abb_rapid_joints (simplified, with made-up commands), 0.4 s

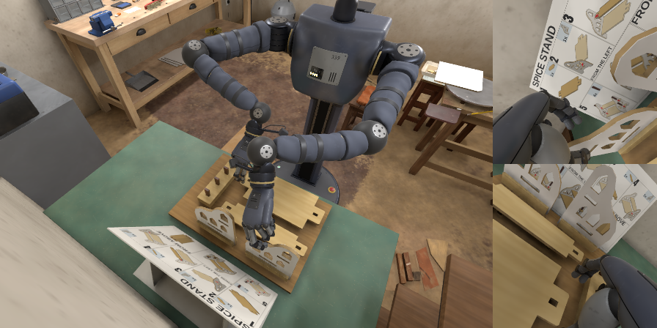R joints 91 36 -113 119 40 -72 100, 496 -105 920, 0 0 -100, 100 -3 0, 78, tips 15 0 125, 24 93 126, 6 93 125, -10 40 66, -21 39 60. L joints 78 2 -68 53 23 -88 32, 728 90 1035, 2 50 -87, -100 3 0, 36, tips 15 -22 125, 24 -72 125, 6 -72 125, -10 -40 66, -22 -39 60. Torso joints 725. Base. Camera 980 189 1653, -54 -33 -77, -51 86 -1
T_ROB_R: MoveAbsJ [91.1,35.8,-113.5,119.4,40.3,-72.3,100.3], v10, fine, tool0;
T_ROB_R: g_MoveTo 77.8;
T_ROB_R: Set_thumb [15.1,0.5,124.7];
T_ROB_R: Set_index [23.7,93.2,125.8];
T_ROB_R: Set_middle [6.0,93.3,125.3];
T_ROB_R: Set_ring [-9.7,39.7,66.4];
T_ROB_R: Set_little [-20.9,39.1,59.7];
T_ROB_L: MoveAbsJ [78.2,2.4,-68.4,53.0,22.7,-87.7,31.6], v10, fine, tool0;
T_ROB_L: g_MoveTo 35.6;
T_ROB_L: Set_thumb [15.1,-21.6,124.6];
T_ROB_L: Set_index [23.6,-72.3,125.5];
T_ROB_L: Set_middle [6.4,-72.2,125.3];
T_ROB_L: Set_ring [-9.9,-40.1,66.1];
T_ROB_L: Set_little [-21.6,-39.2,59.9];
Set_torso [725.2];
Set_base [0.0,0.0,0.0];

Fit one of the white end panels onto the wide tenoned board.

T_ROB_R: MoveAbsJ [87.5,35.0,-114.4,117.5,36.1,-71.1,101.9], v80, fine, tool0;
T_ROB_R: g_MoveTo 77.9;
T_ROB_R: Set_thumb [15.3,0.5,124.8];
T_ROB_R: Set_index [23.8,93.3,125.7];
T_ROB_R: Set_middle [6.1,93.5,125.3];
T_ROB_R: Set_ring [-9.7,39.8,66.3];
T_ROB_R: Set_little [-21.3,38.5,60.1];
T_ROB_L: MoveAbsJ [77.5,3.4,-70.2,52.6,23.5,-85.6,32.7], v50, fine, tool0;
T_ROB_L: g_MoveTo 35.9;
T_ROB_L: Set_thumb [15.2,-21.4,124.6];
T_ROB_L: Set_index [23.7,-72.4,125.1];
T_ROB_L: Set_middle [6.3,-72.3,125.3];
T_ROB_L: Set_ring [-10.0,-39.9,66.2];
T_ROB_L: Set_little [-21.4,-39.3,59.9];
Set_base [0.0,-0.1,0.0];
